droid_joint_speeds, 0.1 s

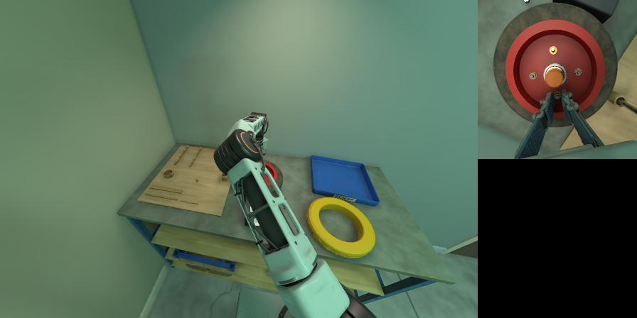R joints -43 66 -55 64 52 72 130, 639 188 989, 1 -1 -100, -67 74 -1, 18. Torso joints 449. Base. Camera 3 151 1593, 74 14 -65, 19 -98 0

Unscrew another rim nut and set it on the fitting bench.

[0.02, 0.02, 0.01, -0.04, 0.00, 0.02, 0.06, 0.87, 0.000, 0.000, 0.000, 0.00]
